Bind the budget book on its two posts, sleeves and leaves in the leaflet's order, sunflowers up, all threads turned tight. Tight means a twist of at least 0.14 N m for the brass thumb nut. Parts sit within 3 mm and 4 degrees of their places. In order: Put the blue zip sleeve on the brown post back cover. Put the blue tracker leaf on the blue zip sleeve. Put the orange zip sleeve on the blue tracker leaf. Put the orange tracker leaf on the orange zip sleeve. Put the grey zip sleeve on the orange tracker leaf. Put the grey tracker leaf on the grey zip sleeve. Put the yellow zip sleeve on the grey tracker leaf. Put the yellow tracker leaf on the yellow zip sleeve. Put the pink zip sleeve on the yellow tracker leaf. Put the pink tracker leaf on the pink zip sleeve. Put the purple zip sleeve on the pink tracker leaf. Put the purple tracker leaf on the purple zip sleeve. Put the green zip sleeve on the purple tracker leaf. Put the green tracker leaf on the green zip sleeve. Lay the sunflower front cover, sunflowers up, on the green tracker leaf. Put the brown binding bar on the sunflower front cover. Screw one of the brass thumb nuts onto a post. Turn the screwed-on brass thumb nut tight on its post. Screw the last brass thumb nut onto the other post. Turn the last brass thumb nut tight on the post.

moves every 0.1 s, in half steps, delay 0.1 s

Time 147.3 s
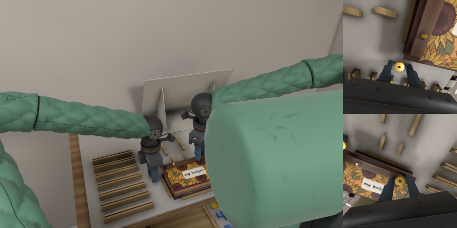C531 R524661442500600500546500589033e645570438 L479675429500600500537500407038e384565364

R501498497502392499500
R498496496500392500500e495516507
R498498496500396500500
R499498498500394500500e492514507
R499498498500394500500
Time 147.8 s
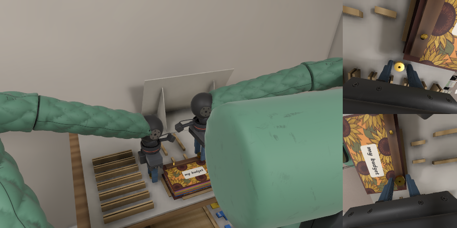C531 R524661442500600500449500586033e646574439 L479674429500600500537500407038e384565365

R499496498500394500500e497514506
R500496496500392500500
R498496496500394500500e492514507
R499498498500392500500
R499496498501394502500e496514505
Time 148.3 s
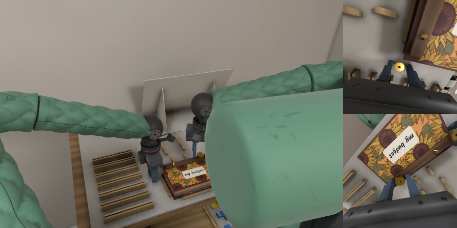C531 R524661442500600500401500512033e646576439 L479675429500600500537500407038e384565365

R499498498501394502500
R498498496500392500500e492512507
R501498497500392500500
R499496498500396500500e498514505
R499496498500430500500
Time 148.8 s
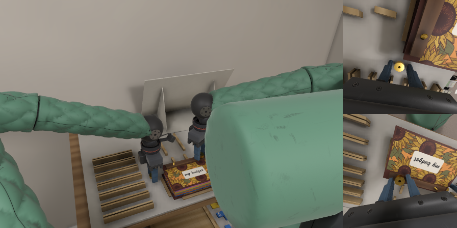C531 R524661442500600500446499416033e647579440 L479675429500600500537500407038e384565365

R498496496502474499500
hold
hold
R499496498500546500483
R499496498500592500500e495496503
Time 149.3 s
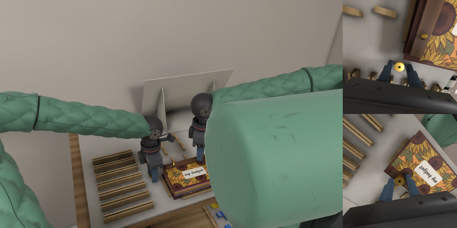C531 R524661442500600500476500403033e647580440 L479675429500600500537500407038e384565365

R499498498500606500500
R499498498500608500500e490496503
R499498498500608500500
R499498498502606499500e490492503
R499498498502606499500
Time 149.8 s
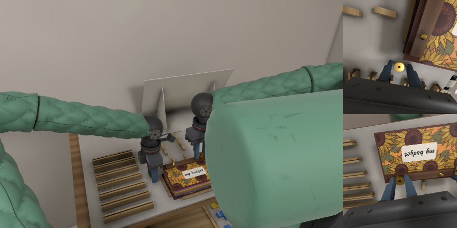C531 R524661442500600500407500463024e647578440 L479675428500600500537500407038e384565365

R499498498500606500500e490492503
R499498498500610500500
R499498498502606499500e488492504
R499498498502606499500
R499498498500608500500e488492502
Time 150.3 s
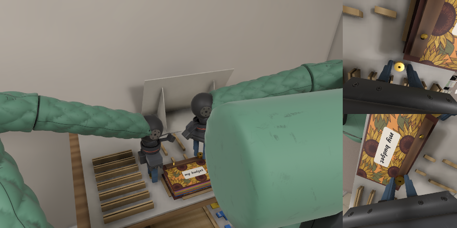C531 R524661442500600500420500560024e646575439 L479675429500600500537500407038e384565365

R499498498500608500500
R499498498500606500500e488492502
R499498498500608500500
R499498498500606500500e486492503
R499498498500608500500
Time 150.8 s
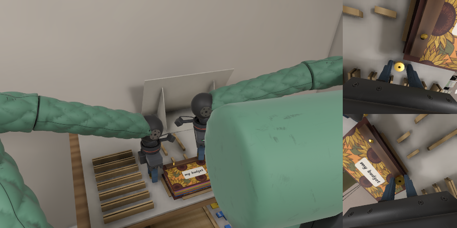C531 R524661442500600500509500600024e645572438 L479675429500600500537500407038e384565364

R499498498500608500500e486490503
R499498498500606500500
R499498498500610500500e488490502
R499498498500608500500
R499498498500608500500e488490502
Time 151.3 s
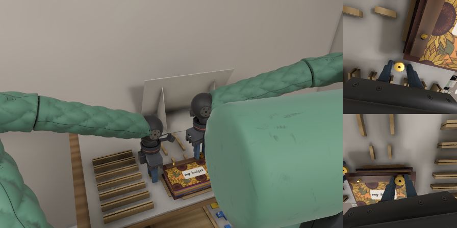C531 R524661442500600500589500545024e644568438 L479675429500600500537500407038e384565365

R499498498500608500500
R499498498500606500500e483488502
R499498498500608500500
R499498498500606500500e485488501
R499498498500608500500
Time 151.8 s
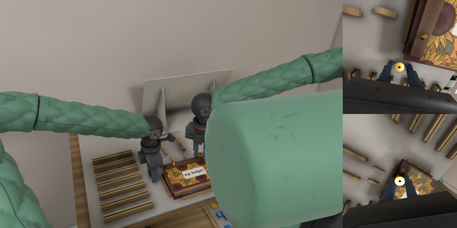C531 R524661442500600500585500448024e643563437 L479675429500600500537500407038e384565365

R499498498500602500500e485488501
R499498498500564500500
hold
hold
hold
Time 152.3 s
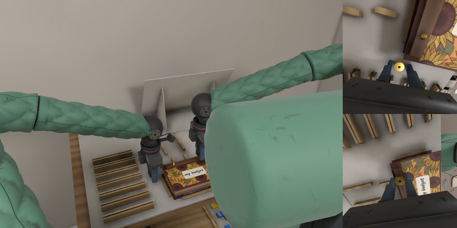C531 R524661442499600500533500405024e642560436 L479675429500600500537500407038e384565365

R499498498502456499510
R499498498502412499509e497520511
R501498497500396500500
R500498496500398500500e496522509
R498498496500398500500
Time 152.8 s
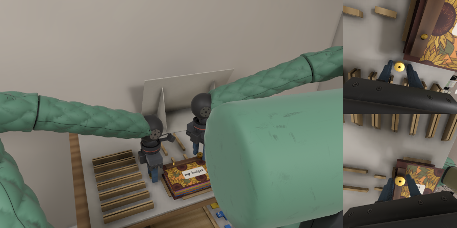C531 R524662442500600500569500428034e643563437 L479674429500600500537500407038e384565365

R499496498499396498500e496520509
R499496498500398500500
R499496498500398500500e498518508
R501498497500398500500
R498498496500398500500e491518509
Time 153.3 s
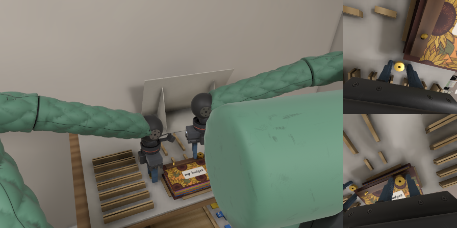C531 R524661442500600500599500517033e644567438 L479675429500600500537500407038e384565364

R498498496500396500500
R499496498502396499500e495516507
R499498498500398500500
R499496498500398500500e495516507
R499498498500396500500
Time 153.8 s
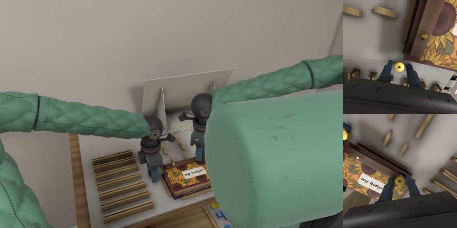C531 R524662442500600500532500595033e645571439 L479675429500600500537500407038e384565364

R498498496500398500500e495514507
R498498496500396500500
R499496498500396500500e497514506
R501498497500396500500
R501496497500396500500e494514506
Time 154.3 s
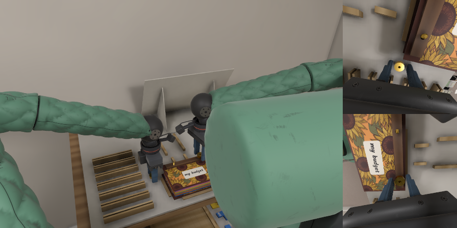C531 R524662442500600500447500585033e646574439 L479675429500600500537500407038e384565365

R498496496501396502500
R498496496501396502500e494514506
R499498498500396500500
R499498498502398499500e492514507
R499498498500398500500
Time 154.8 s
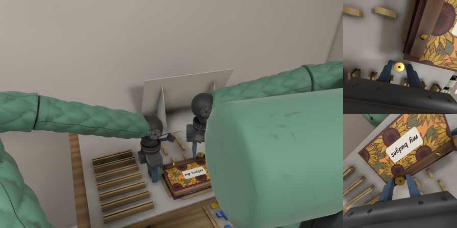C531 R524661442500600500400500493033e647577440 L479674429500600500537500407038e384565365

R498496496500396500500e494512506
R499496498500396500500
R499498498500406500500e494510506
R499498498500442500500
R498496496501480502500
